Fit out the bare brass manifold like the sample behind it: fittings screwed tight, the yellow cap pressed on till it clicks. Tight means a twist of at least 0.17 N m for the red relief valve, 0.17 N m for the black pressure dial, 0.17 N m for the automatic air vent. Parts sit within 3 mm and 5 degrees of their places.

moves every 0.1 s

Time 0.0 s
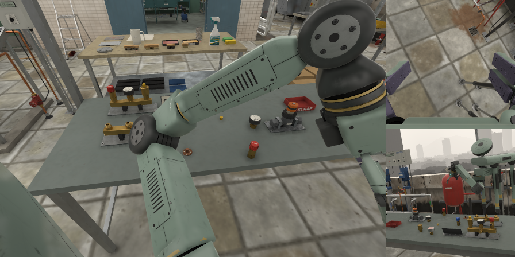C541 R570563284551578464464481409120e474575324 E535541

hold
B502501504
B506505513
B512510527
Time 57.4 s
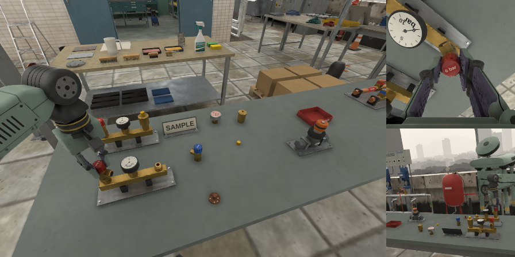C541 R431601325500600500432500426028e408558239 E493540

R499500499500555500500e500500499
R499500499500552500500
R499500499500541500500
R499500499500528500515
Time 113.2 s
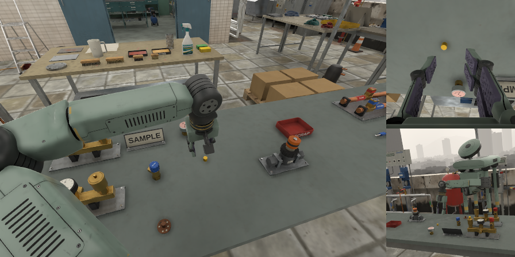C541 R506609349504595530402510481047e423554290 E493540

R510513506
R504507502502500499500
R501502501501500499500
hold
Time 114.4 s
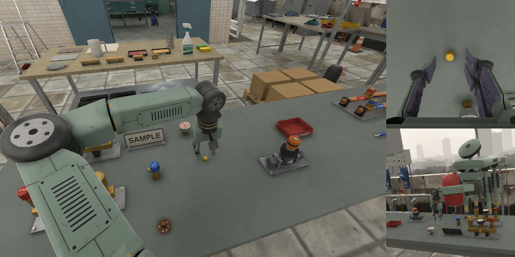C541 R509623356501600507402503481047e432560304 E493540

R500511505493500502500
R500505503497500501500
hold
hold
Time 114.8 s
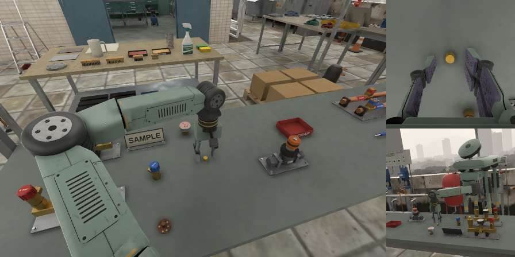C541 R509626358500600500402500481047e435562308 E493540

hold
R500504500
R501508500
R501510500
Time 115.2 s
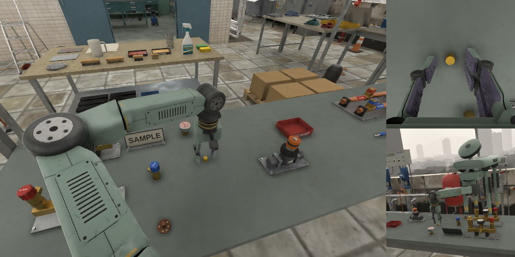C541 R510628358500600500402500481047e435563308 E493540

R500508500500500500480
R500506500
R500504500
hold
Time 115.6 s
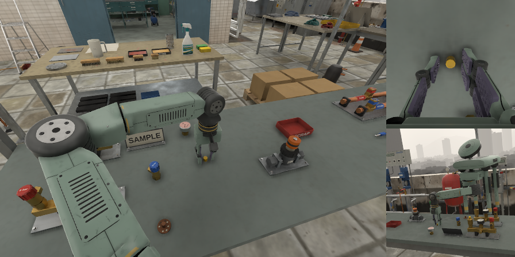C541 R510631358500600500402500481032e434564308 E493540

hold
R500500500500500500472
hold
hold
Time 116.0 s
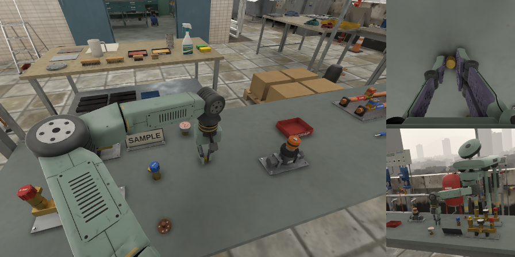C541 R510631358500600500402500481014e434564308 E493540

hold
hold
hold
hold
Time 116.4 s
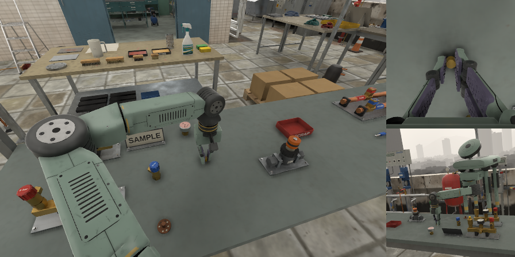C541 R510631358500600500402500481014e434564308 E493540

hold
R500491500
R500480500
R499468500500499500500
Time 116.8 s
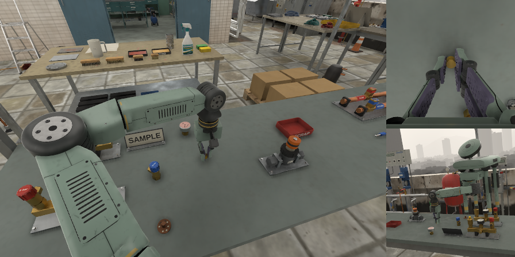C541 R510625358500600500402500481013e435562308 E493540

R499459500500497500500
R498450499500494500500
R496445497500492500500
R488446493499491500500
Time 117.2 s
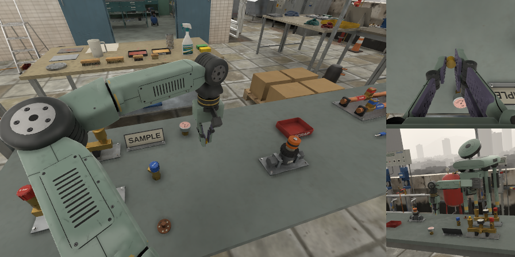C541 R508603357500600501404500472013e435552304 E493540

R479450489499490500500
R468459483500490500500
R459470478500490500500
R452483475499490500500
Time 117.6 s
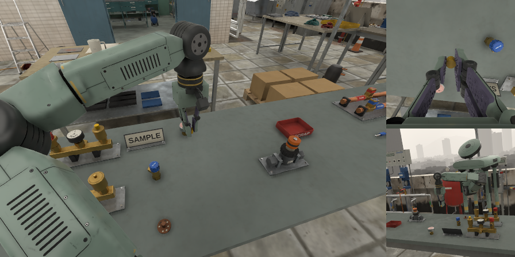C541 R493587349500600501409501458013e429545292 E493540

R449492473499490500500
R449498472499491500500e473504452
R447500472499491500500
R448501473499491501500
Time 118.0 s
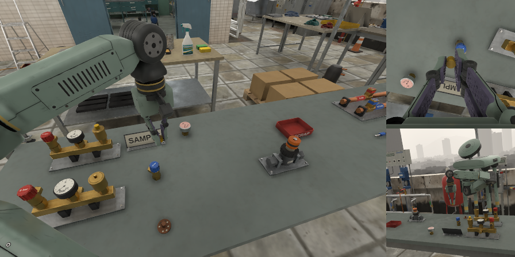C541 R471586337501600501416501446013e417547272 E493540

R447502472499490501500
R447501472499490500500
R448501472499490500500
R452502474499490501500e497499451
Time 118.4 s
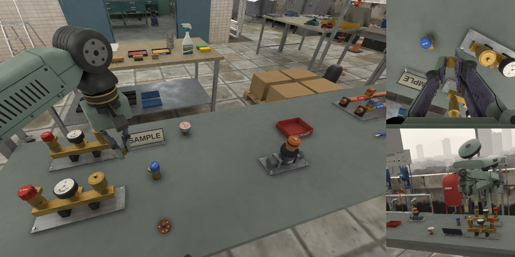C541 R449586325501600500425501434013e410553251 E493540

R456504476500491501500e503491452
R461505479500490501500e503495460
R469506484500491500500
R480507490500493500500
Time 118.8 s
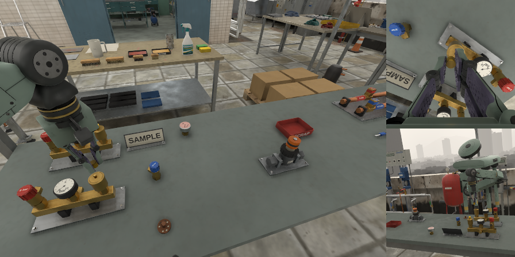C541 R434588318500600500434501425013e411551234 E493540

R489507494500496500500
R495505497
hold
hold
hold
